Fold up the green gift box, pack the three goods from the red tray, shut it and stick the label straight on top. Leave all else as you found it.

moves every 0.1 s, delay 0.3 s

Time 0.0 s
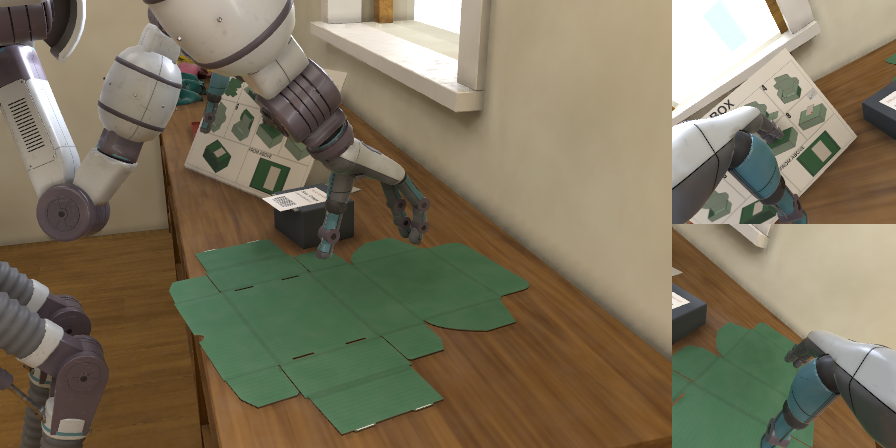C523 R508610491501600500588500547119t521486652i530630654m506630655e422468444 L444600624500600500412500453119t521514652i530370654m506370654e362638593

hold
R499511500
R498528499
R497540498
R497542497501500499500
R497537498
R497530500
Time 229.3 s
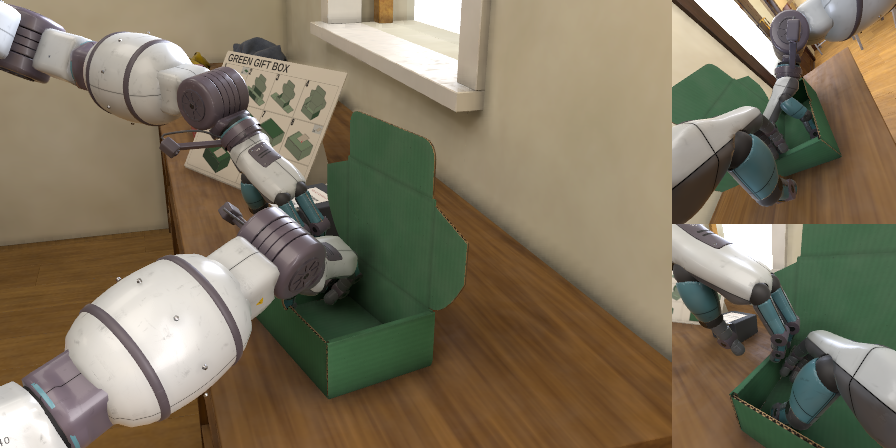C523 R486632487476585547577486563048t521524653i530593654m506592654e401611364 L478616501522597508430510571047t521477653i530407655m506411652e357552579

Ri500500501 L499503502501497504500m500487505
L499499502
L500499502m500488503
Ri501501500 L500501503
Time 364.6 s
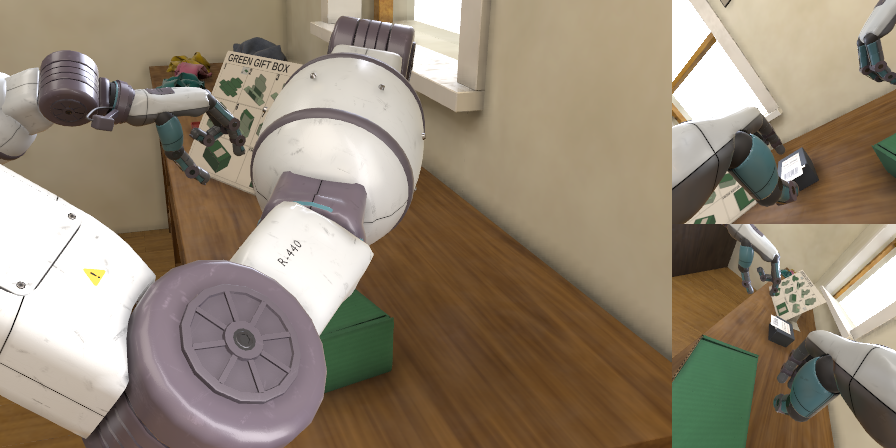C523 R503591473512599507485495599020t521538653i530578655m506578654e476567339 L448591533544586525426551457030t521478653i522409655m508446593e293586508

L498500518t501490498i502516497m500500497
Lt500499500i500501500m500500501
Lt500497500i500502500m500500501
Lt501488497i502509497m500500498
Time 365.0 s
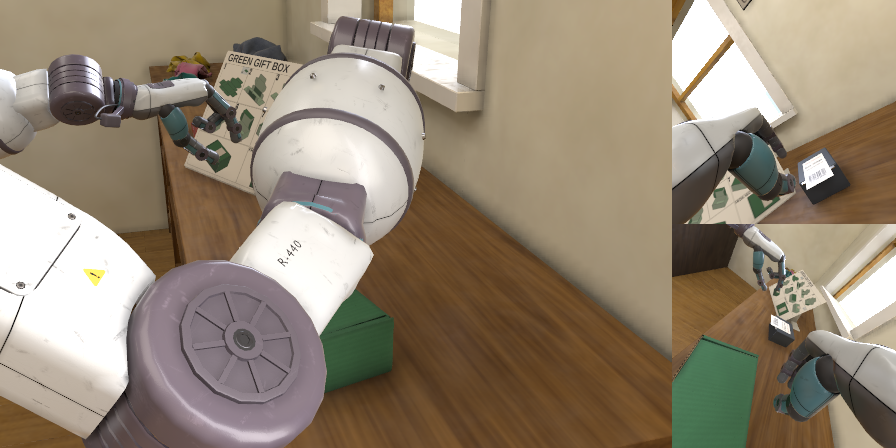C523 R503591473512599507485495599020t521538653i530578655m506578654e476567339 L446591550550582529430558458016t521468653i523416655m508446593e288582511

L500500500t500500501i500497501m500500501
L501503500501500498500m500500501
L508519497504500493500t499507502i498491502
L514537493508500487500e510545448
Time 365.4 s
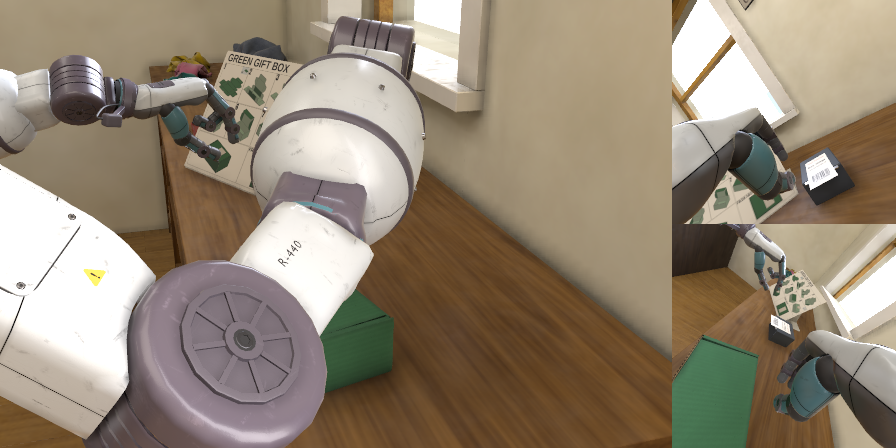C523 R503591473512599507485495599020t521538653i530578655m506578654e476567339 L446591552550581530430558459006t522462652i524426653m508446592e288582510

L516544490509501485500
L515541491509501486500
L516539496508500486500
L520540502508500486500
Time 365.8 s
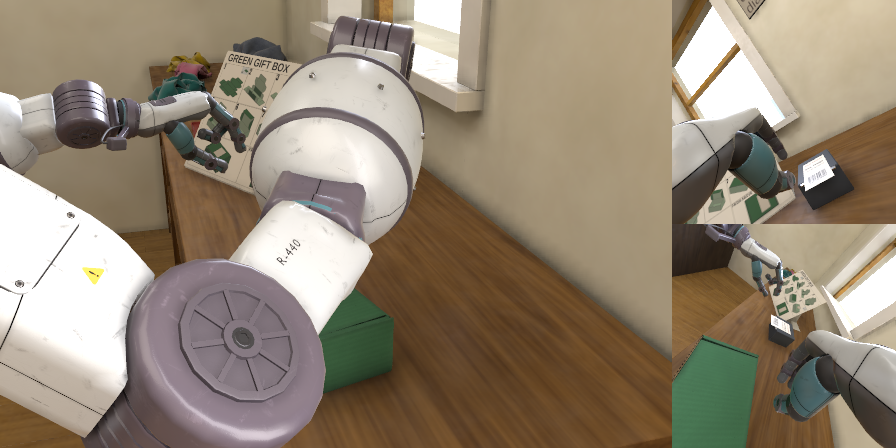C523 R503591473512599507485495599020t521538653i530578655m506578654e476567339 L449598551558574534436567462012t521465653i523419655m508446593e290591500

L523537507507500488500
L522524508505499493500
L519509509502499497500
L517500509
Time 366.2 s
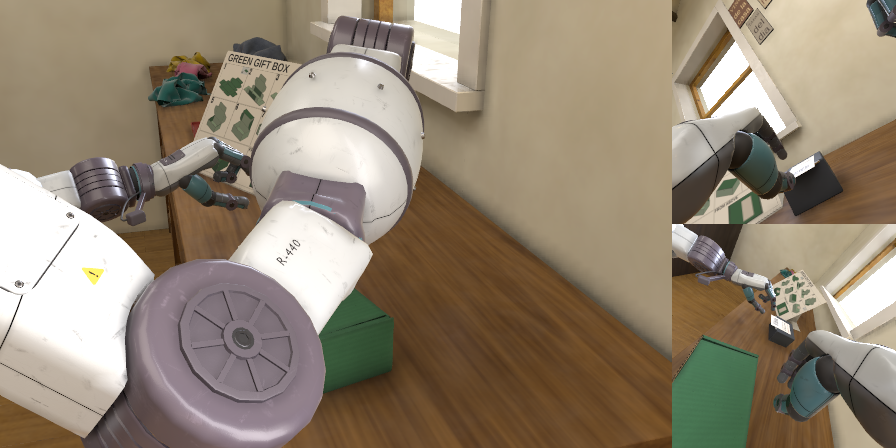C523 R503591473513599507485495599020t521538653i530578655m506578654e476567339 L456611550570559540449581470012t521465653i523419655m508446593e304610472

L514500508
L508500505
hold
L500500500
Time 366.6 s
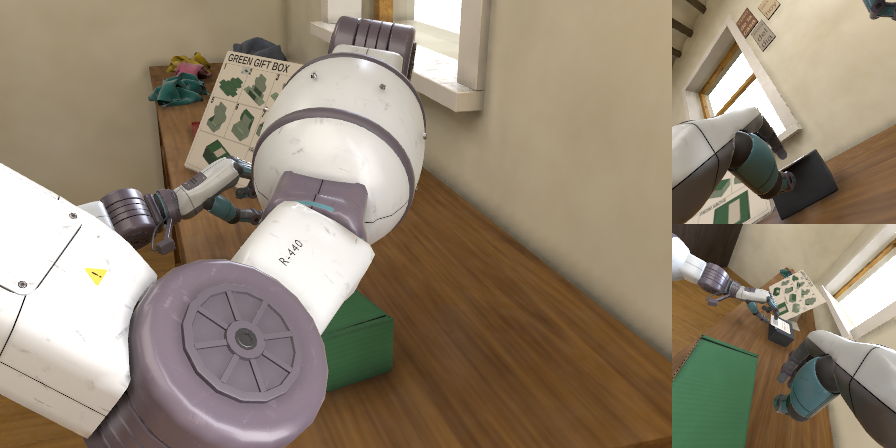C523 R503591473513599507485495599020t521538653i530578655m506578654e476567339 L466619554575550543457587475012t521465653i523419655m508446593e319613464

hold
Lt500497500i500502500
Lt500494500i501505500
Lt500494500
Lt500494500i501505500
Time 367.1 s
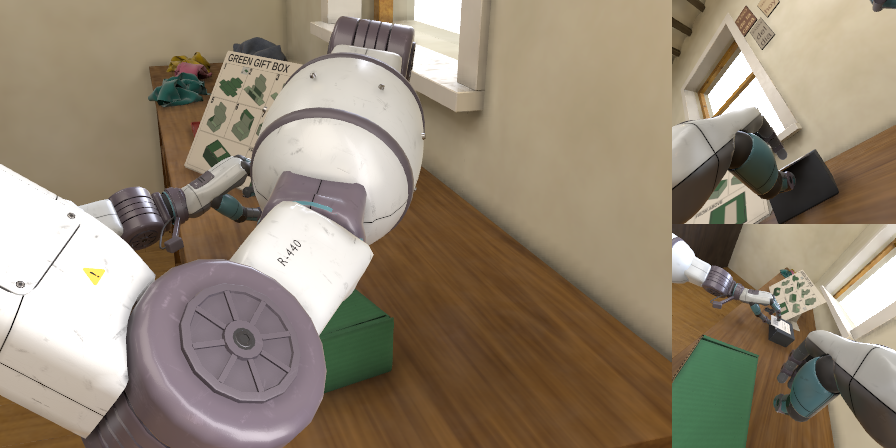C523 R503591473512599507485495599020t521538653i530578655m506578654e476567339 L468619555575550543457587475012t521465653i523419655m508446593e321613465

Lt500495500i500505500
Lt500495500i500505500
Lt500495500i500505500
Lt500495500i501505500
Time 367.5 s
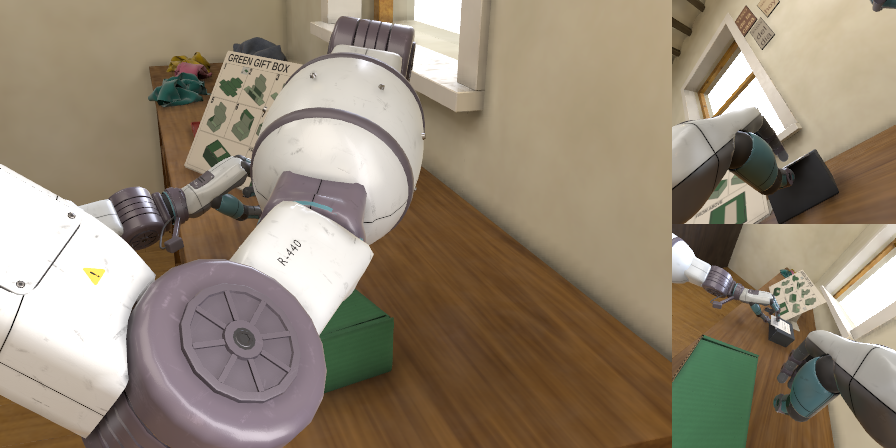C523 R503591473512599507485495599020t521538653i530578655m506578654e476567339 L468619555575550543457587475003t521459653i524424655m508446593e321613465

Lt500495500i501505500
Lt500497500
Lt500497498i500504498m500500499
Lt501495497i501506497m500501496
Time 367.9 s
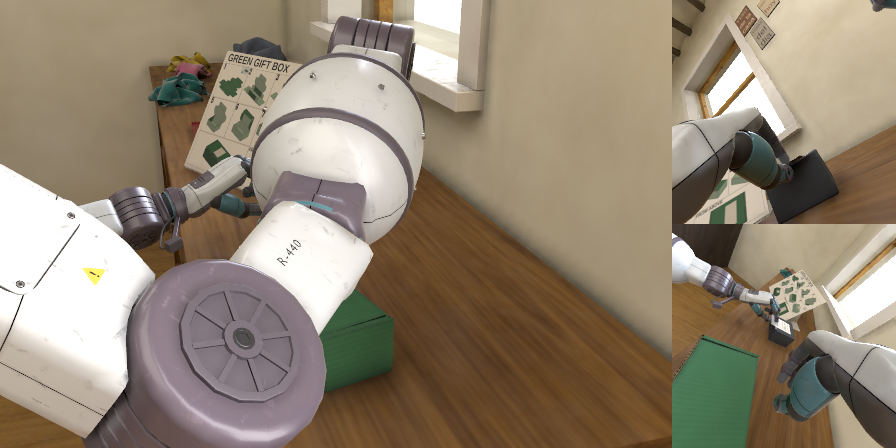C523 R503591473512599507485495599020t521538653i530578655m506578654e476567339 L468619555575550543457587475000t522454654i524430655m508446593e321613465

Lt500495498
Lt500494498i501507498m500500496
Lt500495499m500500496
Lm500500496
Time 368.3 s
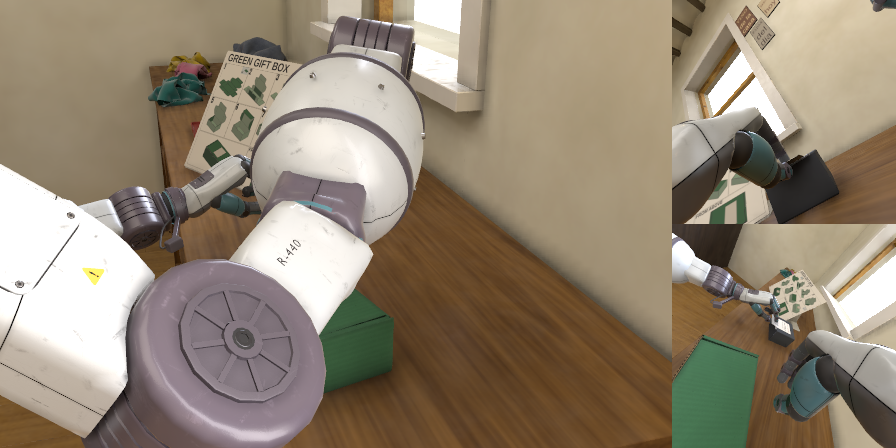C523 R503591473512599507485495599020t521538653i530578655m506578654e476567339 L468619555575550543457587475000t522451653i524431655m508446591e321613465

Lm500500496
L500500500m500500496
L499498499500500499500m500499497
L498495499501500498500m500499498
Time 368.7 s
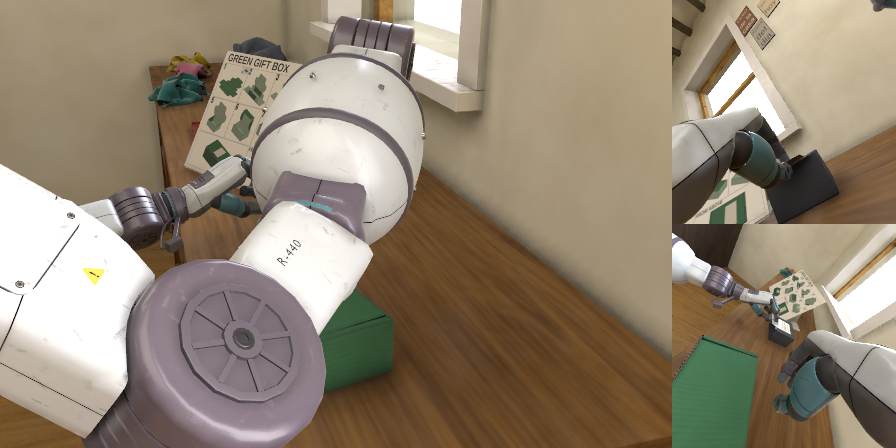C523 R503591473512599507485495599020t521538653i530578655m506578654e476567339 L468619555575550543457587475000t521450653i524431655m508446586e321613465

L497493498502500497500i501507498
L495488498503500496500m500499499
L493479496504500494500
L491470495505500491500
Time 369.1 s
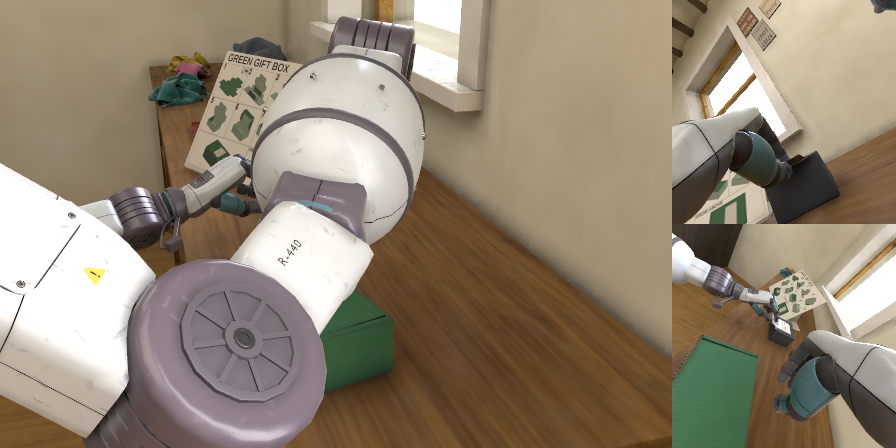C523 R503591473512599507485495599020t521538653i530578655m506578654e476567339 L468618555576548544458587476000t521450653i525432655m508445582e321614464

L488461493506500489500
L486458492506500489500
L491472495504500493500
L497491499502500497500
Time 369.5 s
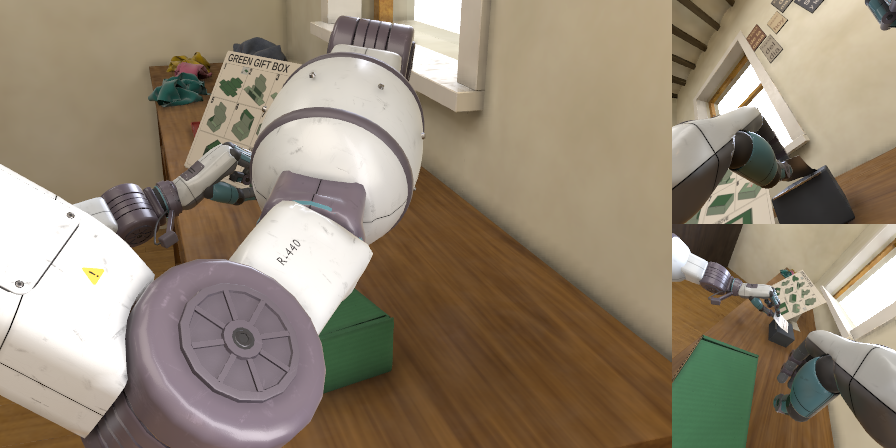C523 R503591473512599507485495599020t521538653i530578655m506578654e476567339 L465609554580539546466592481000t521450653i525434655m508444581e321615459

hold
hold
L500500500
Lt502495499
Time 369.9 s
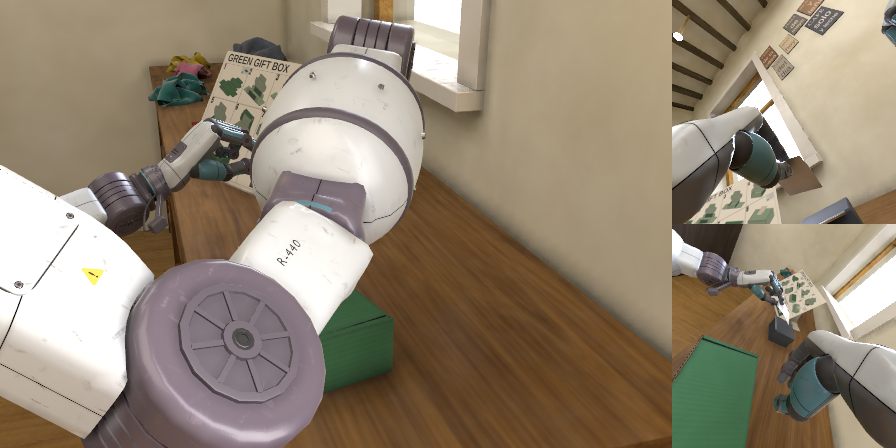C523 R503591473512599507485495599020t521538653i530578655m506578654e476567339 L461597551583528548476596486000t521450653i525434655m508444581e321616455

hold
hold
L500500500
Le497500503
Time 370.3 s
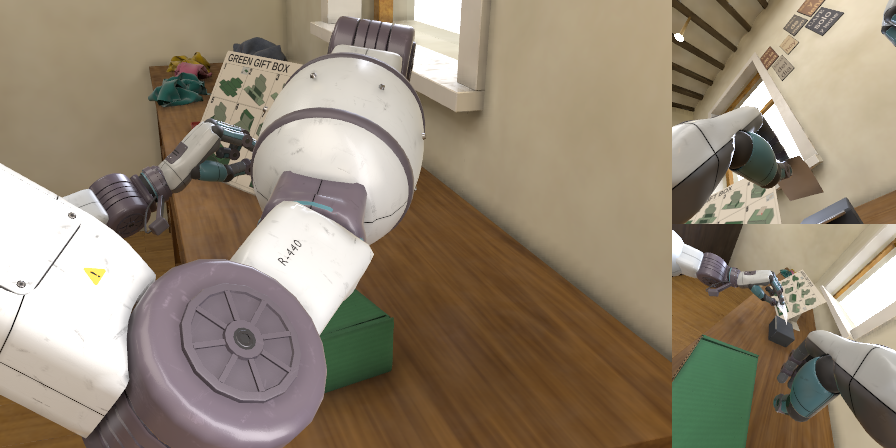C523 R503591473512599507485495599020t521538653i530578655m506578654e476567339 L462597552583528548476596486000t521450653i525434655m508444581e321616455

Le493499509
L500500500e490497513
Le489496514
L500500499e490496514
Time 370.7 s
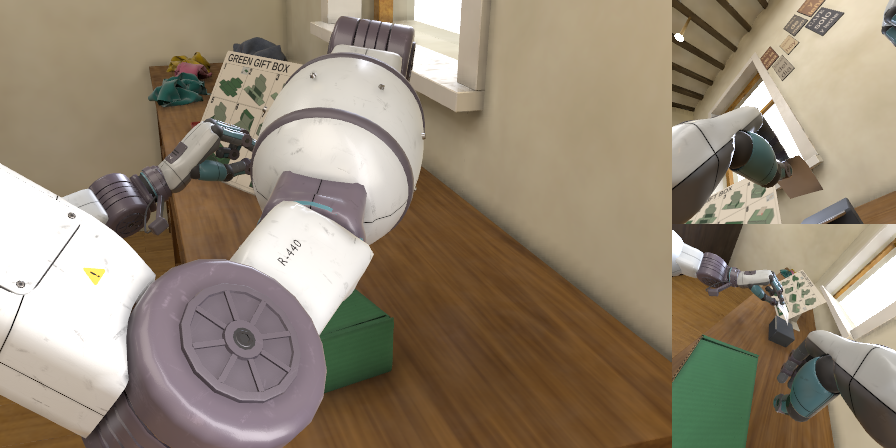C523 R503591473512599507485495599020t521538653i530578655m506578654e476567339 L462597552583528548476596486000t522450653i525433655m508444581e321616455

Le490496514
Le491496514
Le491495515
Le491495515
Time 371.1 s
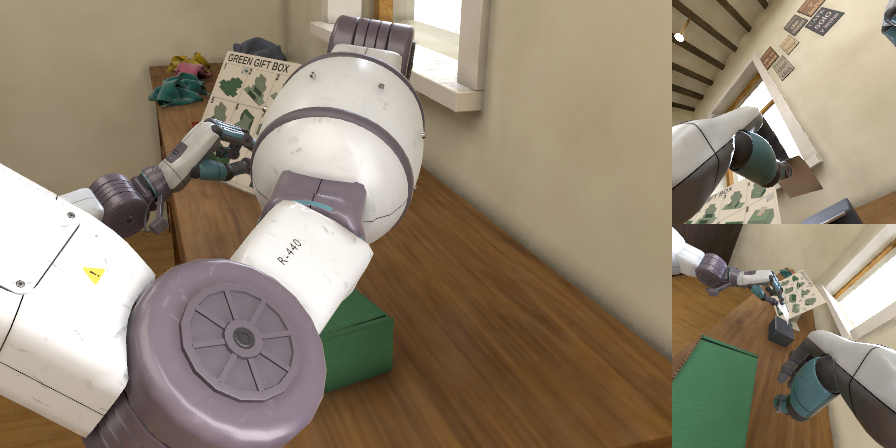C523 R503591473512599507485495599020t521538653i530578655m506578654e476567339 L461597552583528548476596486000t522450653i525433655m508444581e317614461

Le491495515
Le491494516
L501500500e491493517
Le491492518
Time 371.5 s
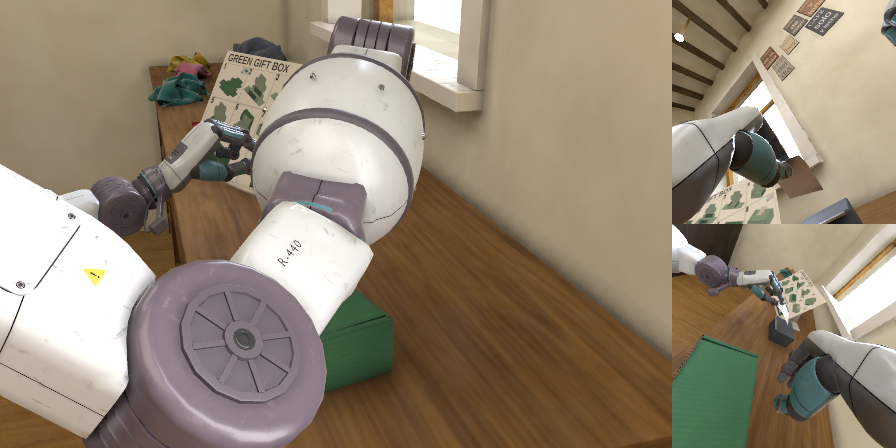C523 R503591473512599507485495599020t521538653i530578655m506578654e476567339 L462597552583528548476596486000t522450653i525433655m508444581e312613467

Le490492519
L500500500e490491520
Le490489522
Le490487525
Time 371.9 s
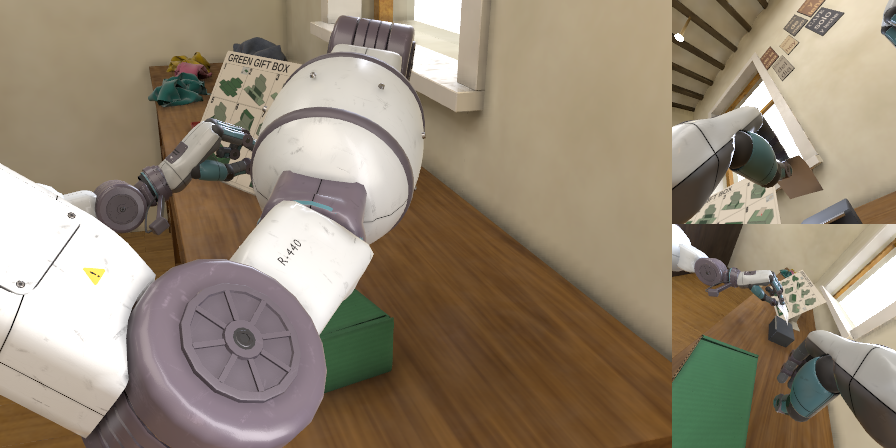C523 R503591473513599507485495599020t521538653i530578655m506578654e476567339 L462597552583528548476596486000t522450653i525433655m508444581e309610473

L500500500500501500500e490485527
Le490483529
L500499499e491480532
L500490496e492486521
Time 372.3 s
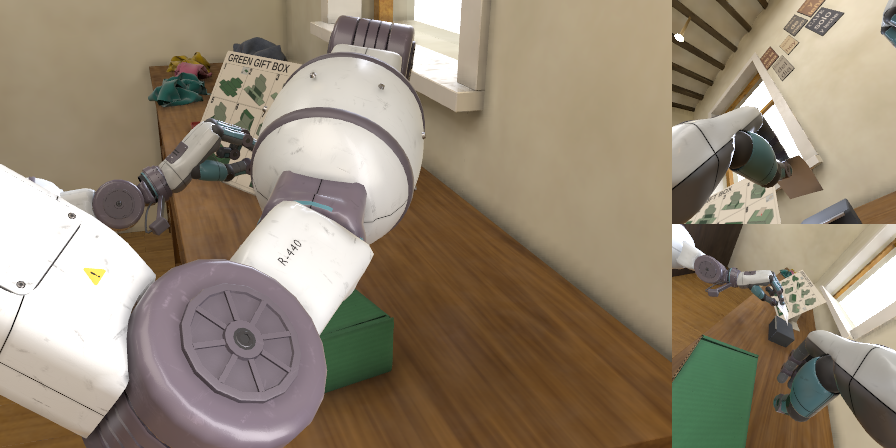C523 R503590473513599507485495599020t521538653i530578655m506578654e476567339 L462597552583528548476596486000t522450653i525433655m508444581e304605483

L500473493e496498502
L501471479500500500500e500512480
L503484460499500499500e502520465
L504496449e503523457
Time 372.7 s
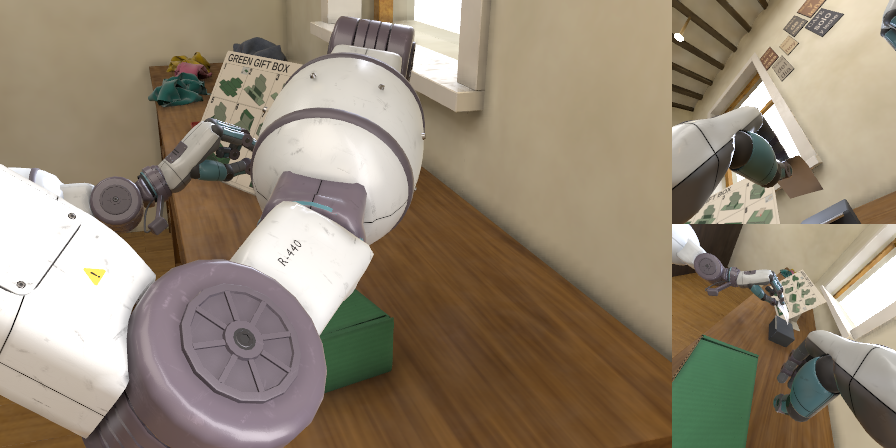C523 R503591473512599507485495599020t521538653i530578655m506578654e476567339 L462597551583528548476596486000t522450653i525433655m508444581e301599494

L504498448498499498500e504521455
L504499448e503519456
L504499447498500499500
L504498447
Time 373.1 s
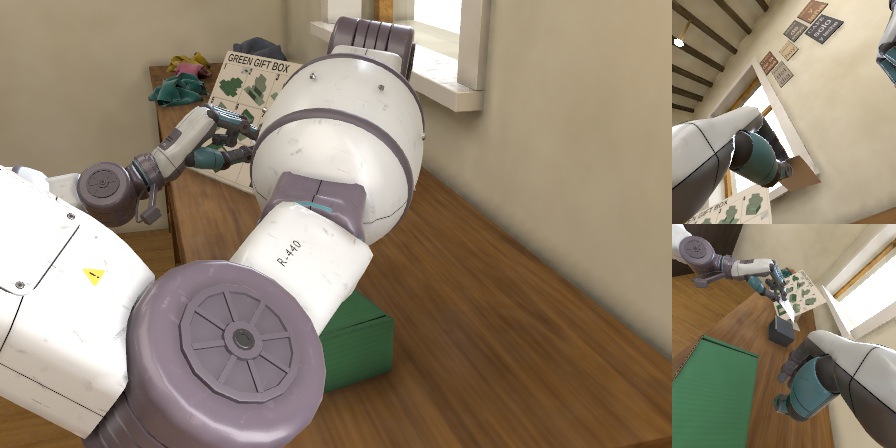C523 R503591473512599507485495599020t521538653i530578655m506578654e476567339 L463588537583528548476596485000t522450653i525433655m508444581e301606481

L504498447499500498500
L503498448498500498500
L504499449e500505472
L504498448498501499500e499502482
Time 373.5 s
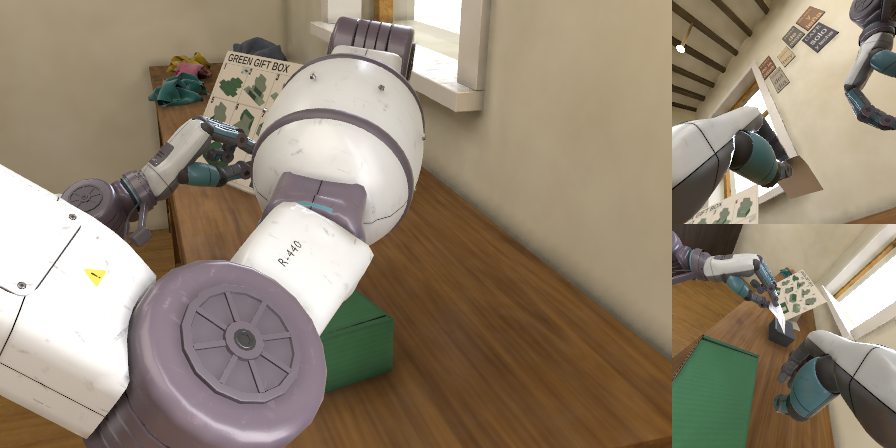C523 R503591473512599507485495599020t521538653i530578655m506578654e476567339 L464588514583528547478596482000t522450653i525433655m508444581e303613460

L504498449498500498500e498501492
L504499448e499500499
L504500448499500499500e502500498
L509504453e508501501
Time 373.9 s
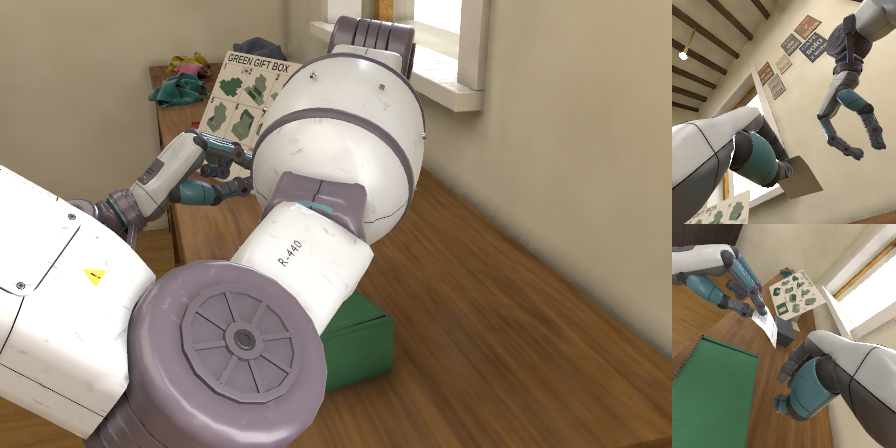C523 R503591473512599507485495599020t521538653i530578655m506578654e476567339 L466587492584528547480596480000t522450653i525433655m508444581e303616447

L517512459498501500500e517502507
L526521468498501501500e526501516
L533528474498501503500e534499521
L526523483e528498519
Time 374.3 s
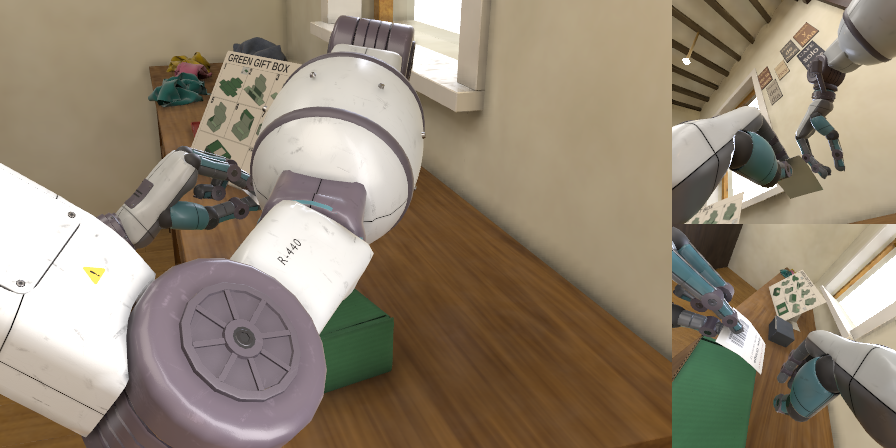C523 R503591473513599507485495599020t521538653i530578655m506578654e476567339 L468587470584527547481596477000t522450653i525433655m508444581e305616445

L512511493e513499509
Le502500502
hold
hold
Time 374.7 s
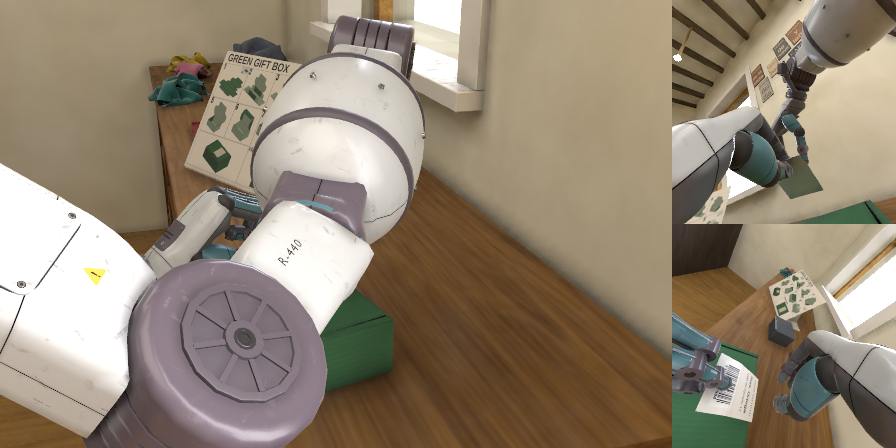C523 R503591473513599507485495599020t521538653i530578655m506578654e476567339 L480597459584530546479595475000t522450653i525433655m508444581e317616452

hold
hold
L501501501
hold
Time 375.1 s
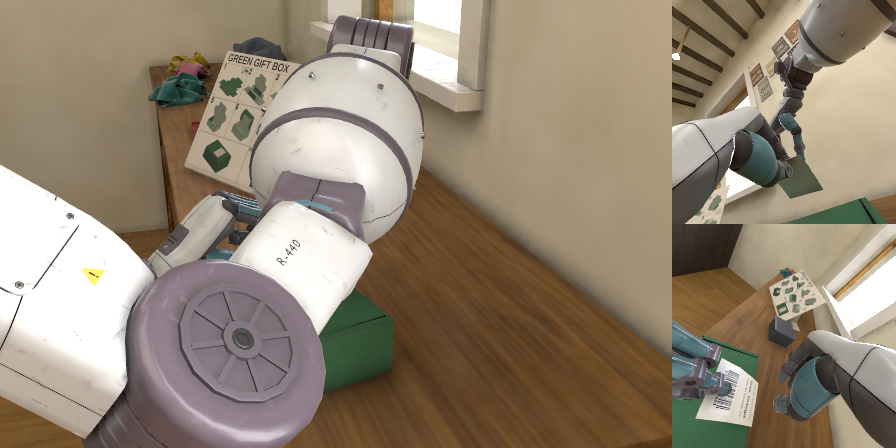C523 R503590473513599507485495599020t521538653i530578655m506578654e476567339 L480598459584531545479595475000t522450653i525433655m508444581e317616453

hold
L499502499
L496513497497499498500
L492523495494498497500
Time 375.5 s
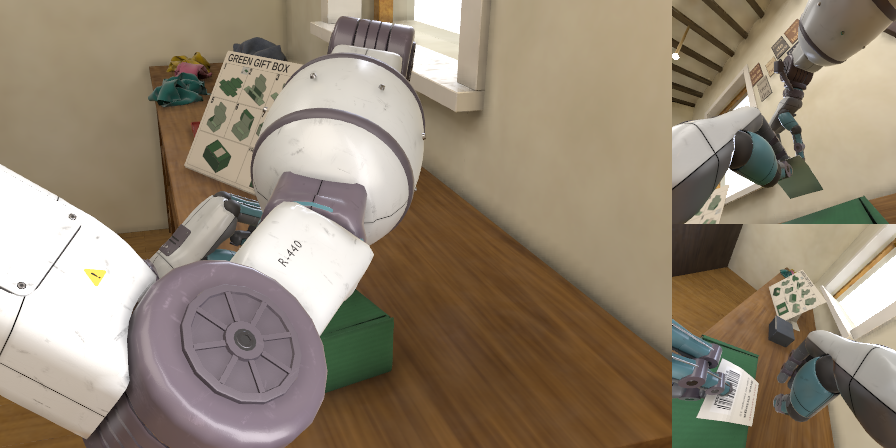C523 R503591473512599507485495599020t521538653i530578655m506578654e476567339 L480598459584531545479594475000t522450653i525433655m508444581e317616453

L493522495
R499501499500499500500 L497514497
R494506495498493502500 L498509499499500502500
R488514491496488505500 L498508499497500503500e496500498
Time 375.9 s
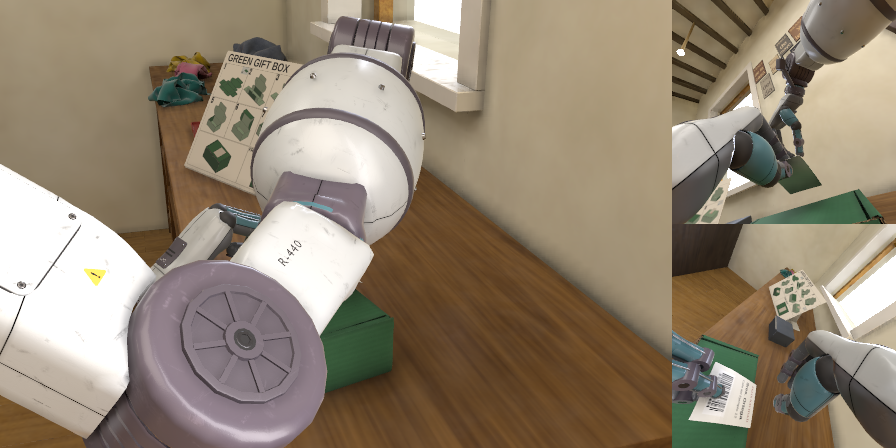C523 R503591473512599507485495599020t521538653i530578655m506578654e476567339 L478603458584531545481594471000t522450653i525433655m508444581e316617451

R485517489496485506500 L497506499497500504500
R484517489496484506500 L497506499498500505500
R485518490496486505500 L497506498498500505500
R485519491496489504500 L497506498498500504500
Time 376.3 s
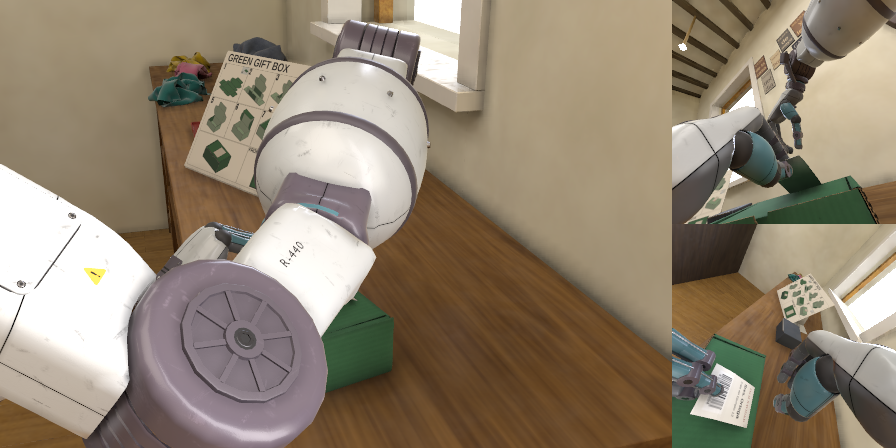C523 R500593471509599505476497597020t521538653i530578655m506578654e476567339 L477608457583533544480593468000t522450653i525433655m508444581e315617450

R487521492497493503500 L497505498498500504500e497500499
R490521494 L498504499498500504500e498499505
R494520497 L499503500498500503500e500498509
R497519498 L499502500498500502500e501499509
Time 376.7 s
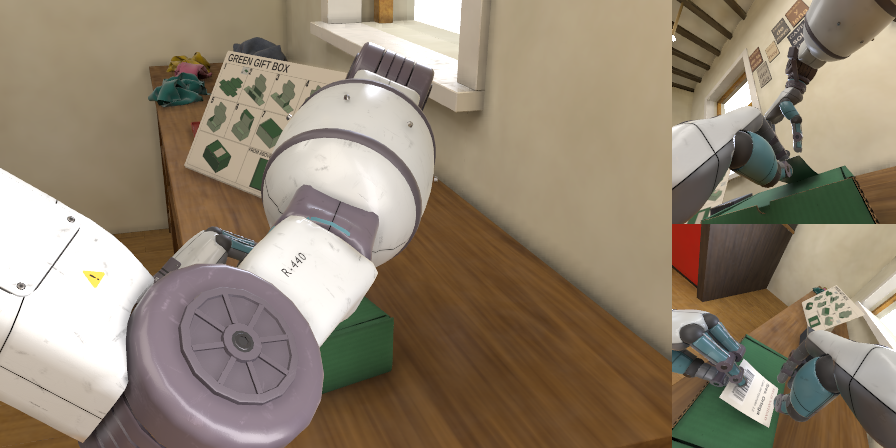C523 R493601467502600501457500590020t521538653i530578655m506578654e475568339 L476611456581540543474590465000t522450653i525433655m508444581e313617448

R499516500 L500501500e501499506
R499514500 L500500500500500501500
R500511500
R500510499
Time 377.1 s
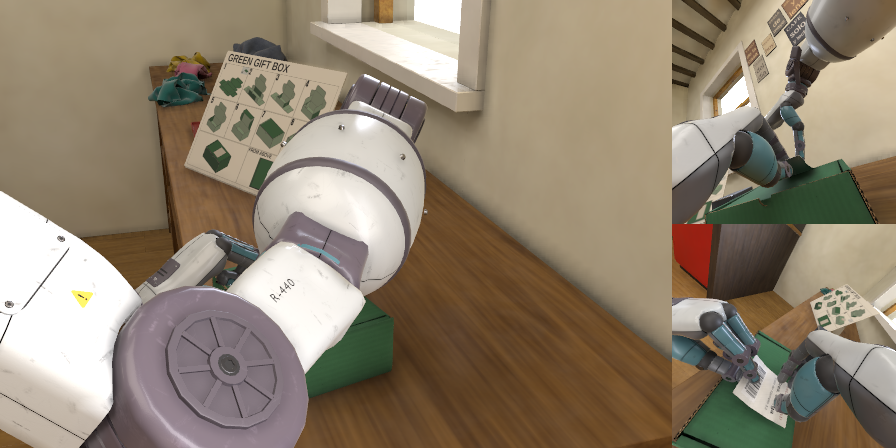C523 R490610465500600500455500589020t521538653i530578655m506578654e473571338 L475612456579545542470588463000t522450653i525433655m508444581e312616451

R500507499
R500507499 Lt503494498i501504499
Ri500502500
hold
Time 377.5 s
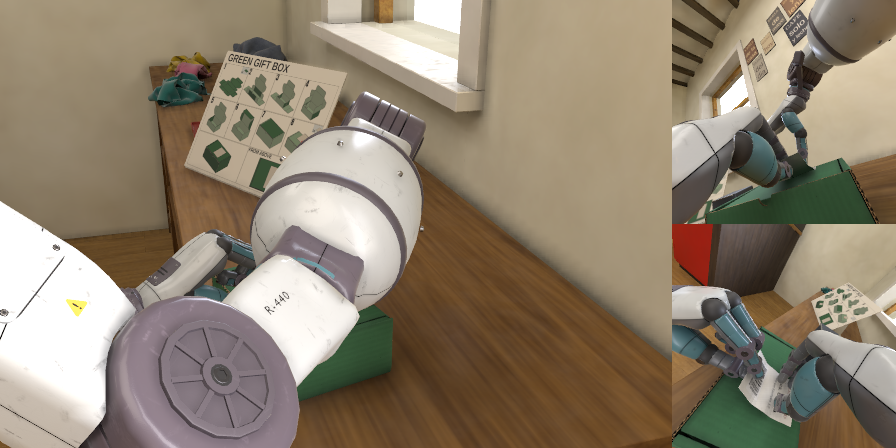C523 R490614465500600501455499589019t521538653i530577654m506578654e472572338 L475613456578546542469588463000t522450653i525433655m508444581e313616451

Lt502495499i500503499
Rt500501500i500502501 Lt500498500i500501500
Lt500501500i500499500
hold
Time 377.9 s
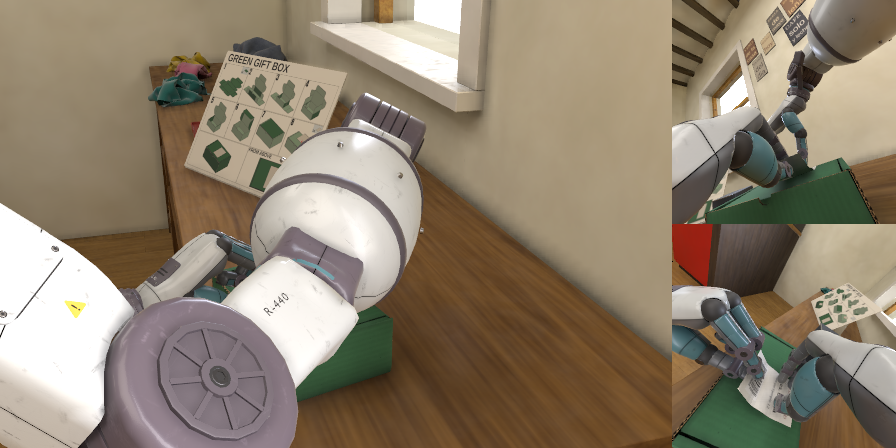C523 R490614465500600501455499589020t521537653i530577654m506578654e472573338 L475613456578546542469588463000t522450653i525433655m508444581e313616451

Ri500502501 L501500500i500499500
Lt500500499i499498500
Ri500503501 Lt500502499i499496500
Lt500506499i499493500m500501503
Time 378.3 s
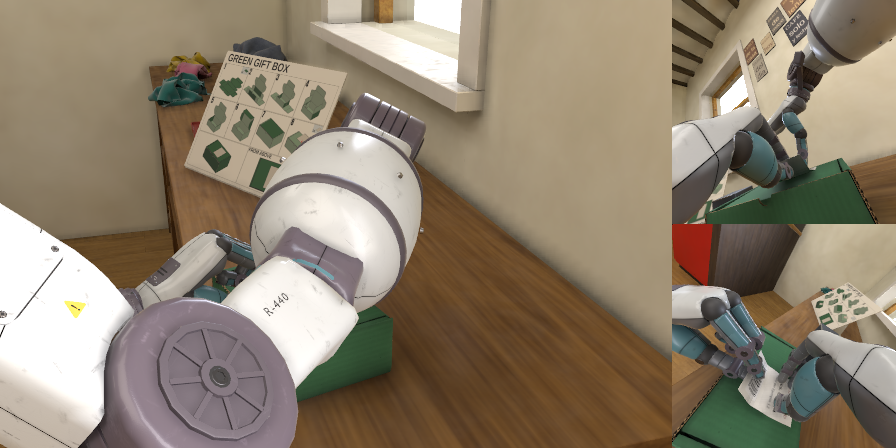C523 R490614465500600501455499589020t521538653i530577654m506578654e472572338 L475613456578546542469588463000t522453654i525433655m508444581e313616451

Lt500506499m500502505
Ri500503501 Lt501505499i500495500m500500504
Lm500502505
Li500499500m500502505
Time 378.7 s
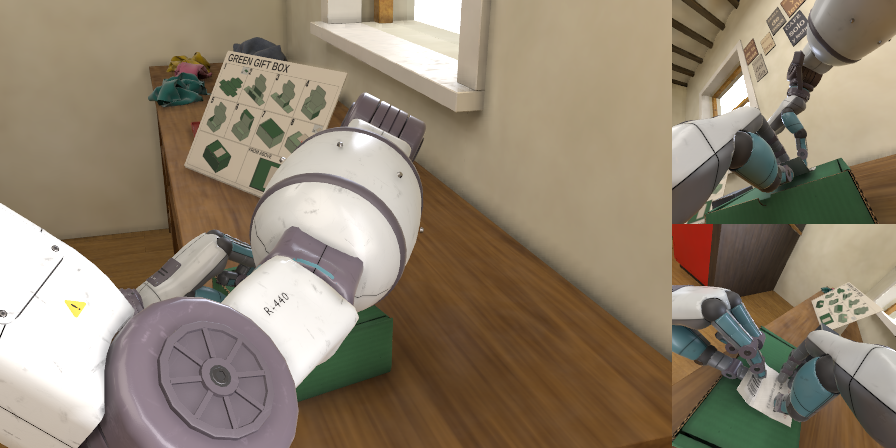C523 R490614465500600500455500589019t521538653i530578654m506578654e472572338 L475613456579545542469588463000t521457653i524429655m508445582e313616451

Lm500501505
Lt501500500
Lt501499501m500499502
Lt502499501m500499502
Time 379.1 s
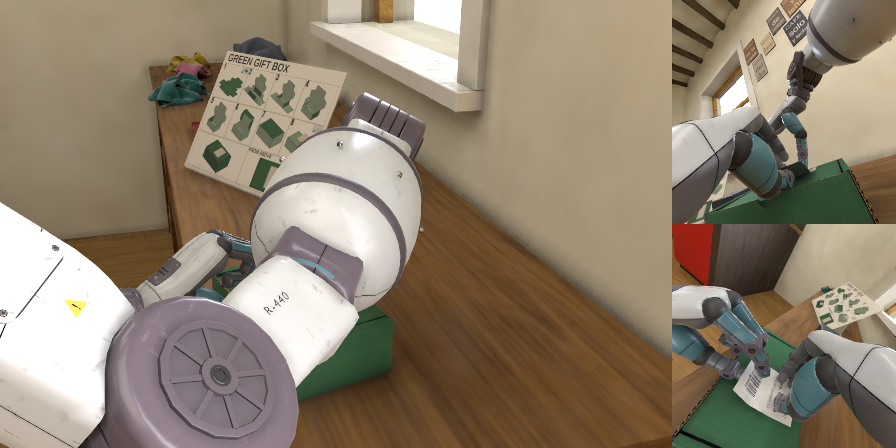C523 R490614465500600500455500589019t521538653i530578654m506578654e472572338 L475612456579545542469588463005t521462652i524424655m508447589e313616451

Rt501499500i500503501
Rt501499501 L500500500t502498500m500499501
L499497499
L497495498t501497500
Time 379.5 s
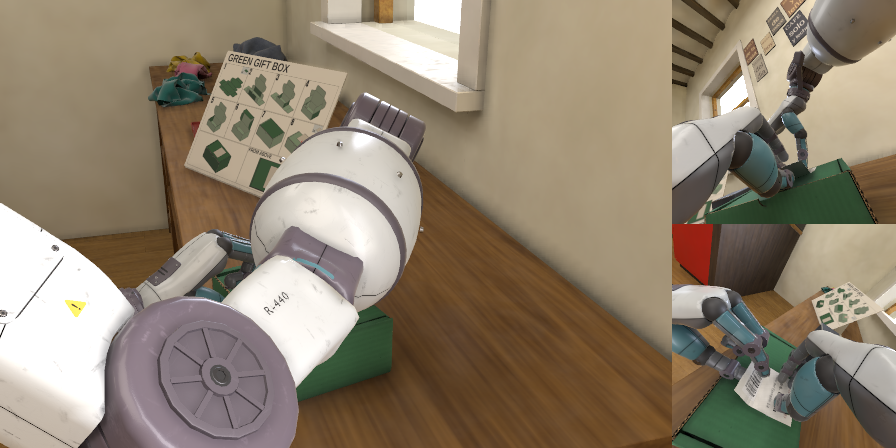C523 R490614465500600500455500589019t521538653i530578655m506578654e472572338 L475613456579545542469588463006t521462653i524424655m508447592e313616451

Ri500503501 L495494497
Rt500498500 L492495496t501494499
Rt498498500 L490496495t502493498
Rt496498500 L489496494t502491498
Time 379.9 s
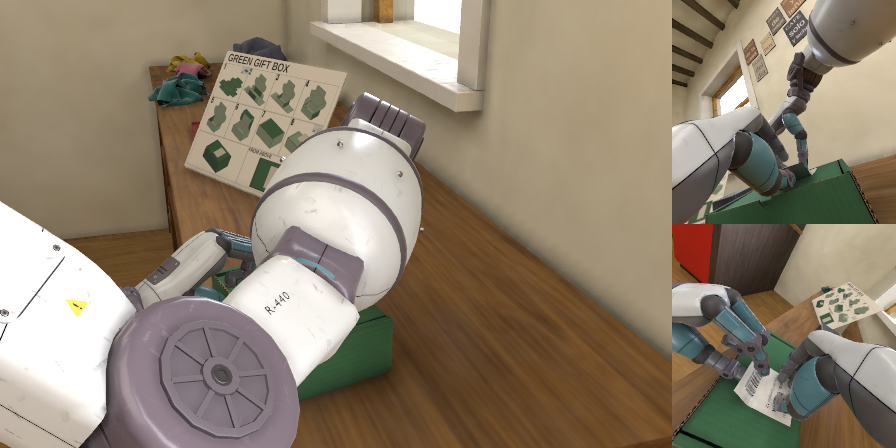C523 R490614465500600500455500589019t522539654i530578655m506578654e472572338 L475612456578545542469588463008t521464654i524424655m508446593e312616451

L489495493
Rt495499500i500501500 L487493493t501490497
L480483495t501488497
Rt494499500 L472473500t501487496
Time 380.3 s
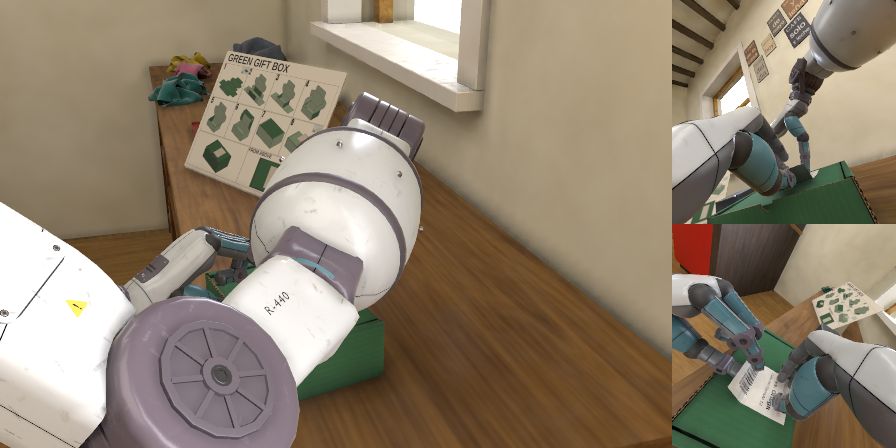C523 R490614465500600500455500589020t524538654i530579655m506578654e472572338 L472611454578545542469588463009t522465655i524424655m508446593e309616450

R501503499 L472470512502501501500t501487496e474493516
R500498499t500500499 L477475524504502502500t501487496
R500490500t502500500 L482479534506503503500
R499485500i500499500 L484482536507503503500t500499500
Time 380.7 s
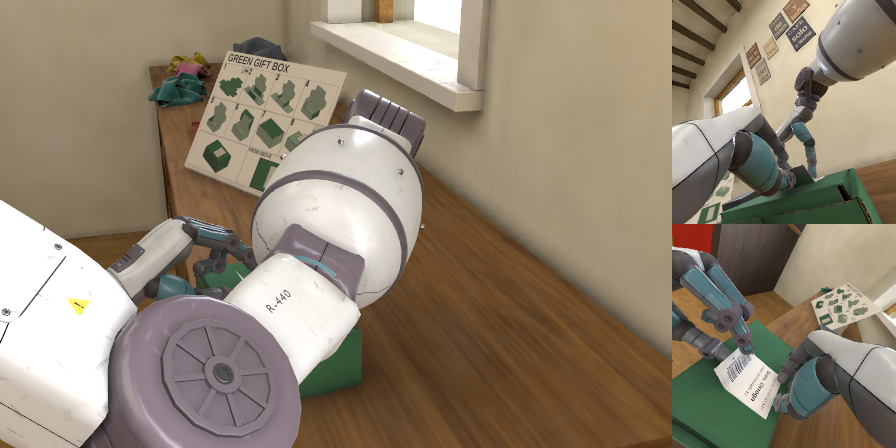C523 R490613465500600500455499589020t520537653i530577654m506578654e472572338 L464605453579545542469588463008t522463654i524424655m508446593e303615450

R493487496 L484482537507503503500t499502501
R485491492 L484483534507503504500t499504502
R478496488 L489489522t499505502
R475499485 L496496509502501501500t499505501
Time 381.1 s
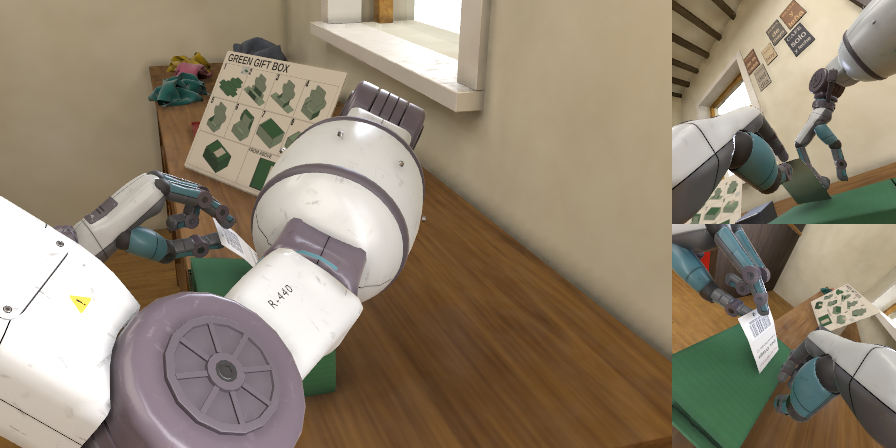C523 R490611465500600500455500589021t520537653i530580655m506578654e473571337 L456596463578546542465589470000t523451650i524424655m508446593e293611463

R477504486 Lt499504501
R482507489 Lt499504501
R489511494
R495512498
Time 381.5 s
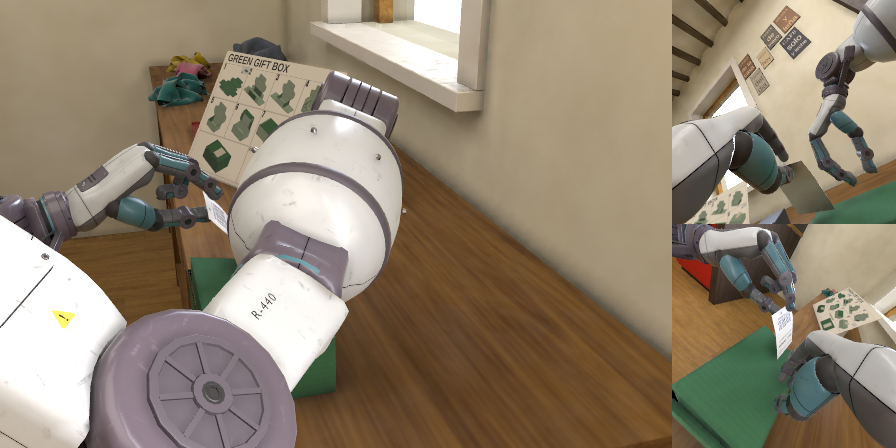C523 R482607460501600500455500589021t521537653i530579655m506578654e472572331 L451590475578546543460589478001t522456653i524424655m508446593e287605474

R499512500 Lt500501500
R500510500
R500508500
R500506500i500500499 Lt501500500
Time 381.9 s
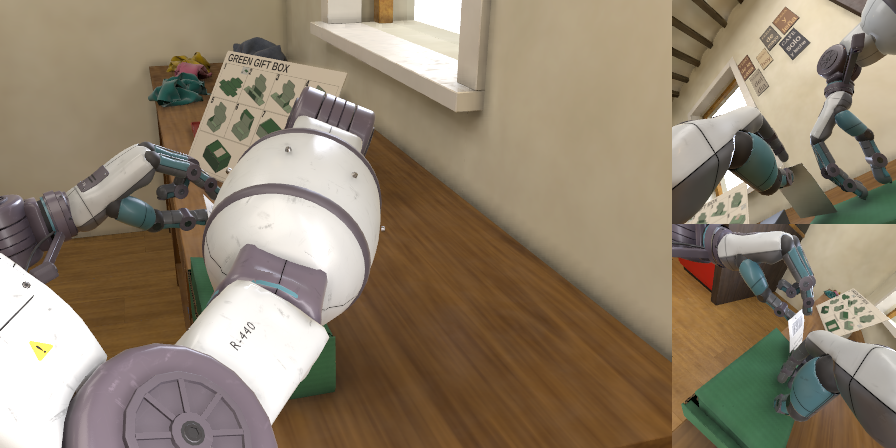C523 R476611457500600500455500589021t521537653i530579655m506578654e469574327 L451590475578545543460589479004t521460653i524424655m508446593e288605474

R500504500
Rt501500500
R500498500
R500494500
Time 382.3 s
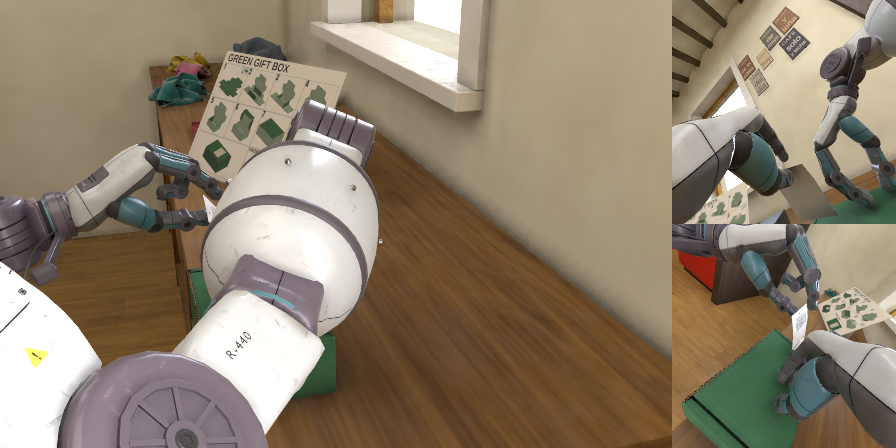C523 R476614457500600500455500589020t521537653i530578655m506578654e469575327 L451590475578545543460589479005t521461653i524424655m508446593e288605474

R501488500i500500501
R501483500
R501475498501502499500 Lt500499500
R502469495501505499500
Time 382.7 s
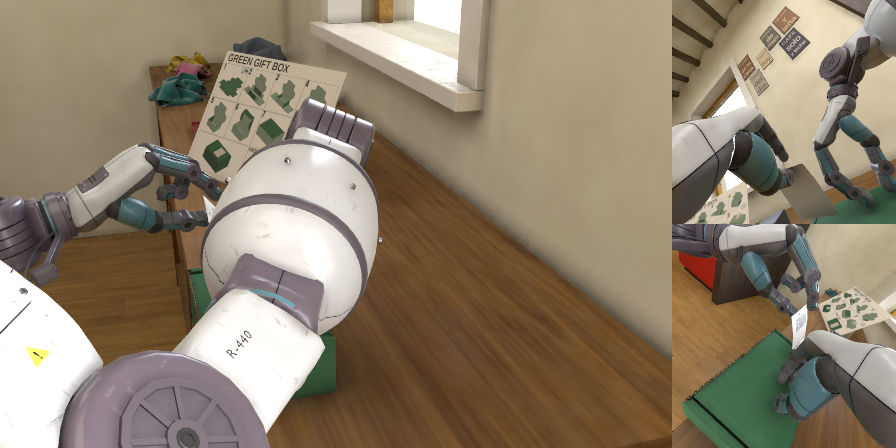C523 R476613457500600500455500589020t521537653i530578654m506578654e469575327 L451590475578546543460589479005t521461653i524424655m508446593e288605474

R504470488502509498500
R507476483503513497500
R508481480504515496500
R509481480504515496500e498493469
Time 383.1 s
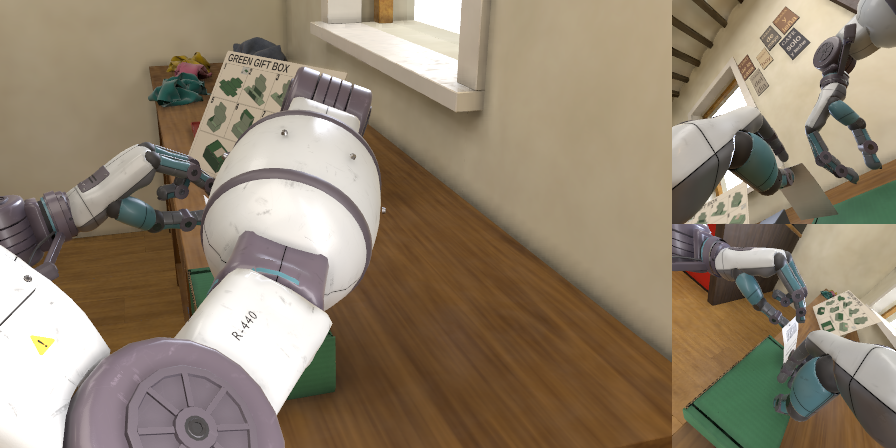C523 R477603456501600501458500591020t522537653i530578655m506578654e471572326 L451590475578545543460589479004t522460653i524424655m508446593e288605474

R508481480503515496500
R507482482503515496500
R504489488502510497500
R502496495 Lt500500499
